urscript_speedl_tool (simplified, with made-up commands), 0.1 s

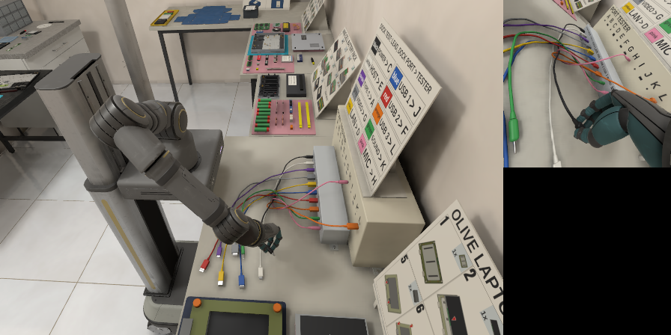R 9 723 470, 3 100 -4, 80 0 60, 5, tips 13 29 104, 20 47 105, 5 48 105. Base. Camera 776, -4 67 74, 100 5 0

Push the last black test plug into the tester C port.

speedl(in_tool([0.055, 0.154, -0.105, -0.03, -0.01, -0.54]), a=5)
rq_move(255)
set_thumb([0.000, 0.000, 0.000])
set_index([0.000, 0.000, 0.000])
set_middle([0.000, 0.000, 0.000])
set_base([0.000, 0.000, 0.00])
